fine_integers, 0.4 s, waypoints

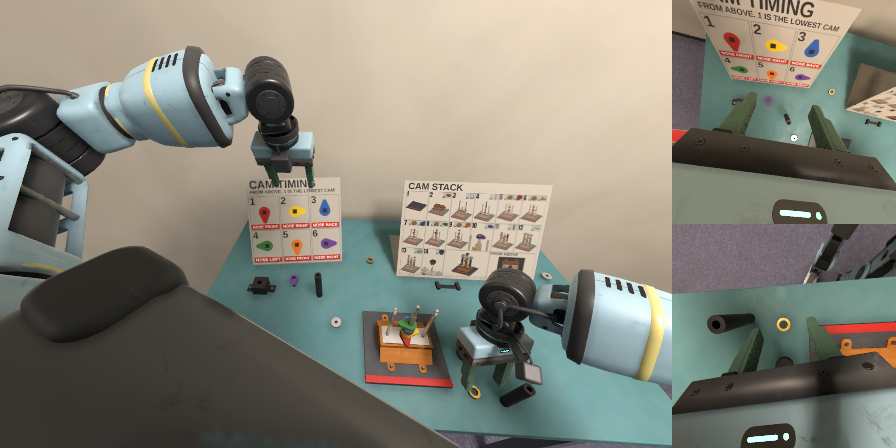R 352 -158 68, -30 -19 -94, -55 83 1, 59. L 456 340 335, 31 15 -94, 42 -91 0, 70. Base. Camera 93 39 597, 68 35 -65, 46 -89 0
35228,-15842,6773,8068,-26695,1318,5873,45631,33965,33454,-29467,-6523,-5218,6986,0,0,0

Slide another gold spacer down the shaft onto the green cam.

35084,-16649,3755,11285,-25666,1888,5873,45658,34007,33506,-29387,-6521,-5337,6986,-13,-17,0
